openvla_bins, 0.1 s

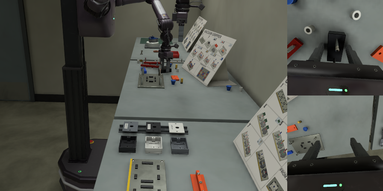R 176 -275 1382, -2 93 36, -12 35 -93, 79. L 139 -176 1915, -2 93 35, 46 32 -83, 58. Base. Camera 1390, 2 -93 -36

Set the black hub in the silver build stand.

128 128 128 128 128 128 183 128 128 128 128 128 128 47 128 128 128
